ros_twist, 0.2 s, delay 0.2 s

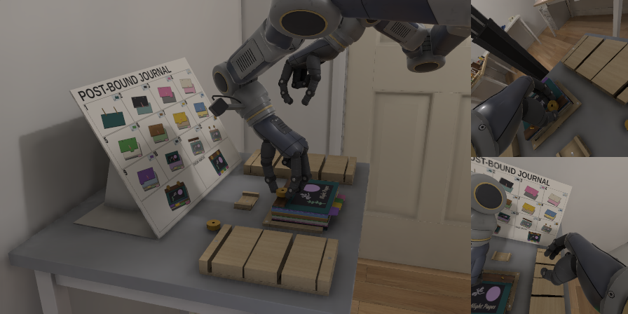R 460 -163 190, 9 33 -94, 96 -30 -1, 26, tips 15 27 124, 23 67 125, 6 68 126, -10 40 66, -21 39 60. L 447 35 59, 0 0 -100, 97 -25 0, 19, tips 15 -28 125, 24 -63 126, 6 -62 125, -10 -43 56, -22 -41 51. Base. Camera 281 813 414, 30 -89 -34, -95 -31 -3

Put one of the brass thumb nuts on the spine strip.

right_twist: {linear: {x: 0.001, y: 0.002, z: 0.000}, angular: {x: 0.00, y: 0.00, z: 0.00}}
right_gripper: {position: 0.026}
right_thumb: {thumb_x: 0.000, thumb_y: 0.000, thumb_z: 0.000}
right_index: {index_x: 0.000, index_y: 0.000, index_z: 0.000}
right_middle: {middle_x: 0.000, middle_y: 0.000, middle_z: 0.000}
right_ring: {ring_x: 0.000, ring_y: 0.000, ring_z: 0.000}
right_little: {little_x: 0.000, little_y: 0.000, little_z: 0.000}
left_twist: {linear: {x: 0.001, y: 0.002, z: 0.001}, angular: {x: 0.03, y: 0.01, z: 2.18}}
left_gripper: {position: 0.029}
left_thumb: {thumb_x: 0.000, thumb_y: 0.007, thumb_z: 0.000}
left_index: {index_x: 0.003, index_y: -0.012, index_z: 0.000}
left_middle: {middle_x: 0.000, middle_y: -0.008, middle_z: 0.000}
left_ring: {ring_x: 0.000, ring_y: 0.000, ring_z: 0.000}
left_little: {little_x: 0.000, little_y: 0.000, little_z: 0.000}
cmd_vel: {linear: {x: 0.000, y: 0.000}, angular: {z: 0.00}}
